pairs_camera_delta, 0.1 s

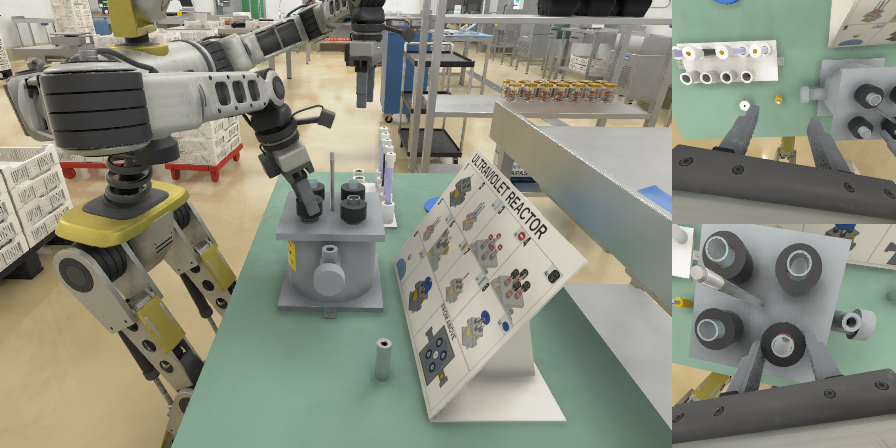R -52 -41 786, 31 78 54, 38 43 -82, 47. L 64 -274 959, 0 89 45, -28 43 -86, 58. Base. Camera 523, 1 -89 -45

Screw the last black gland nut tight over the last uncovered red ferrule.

R: position x=+0 y=-1 z=+2 rotation rx=-0.1 ry=+24.0 rz=+12.3 grip=-10 | L: position x=+0 y=+0 z=+0
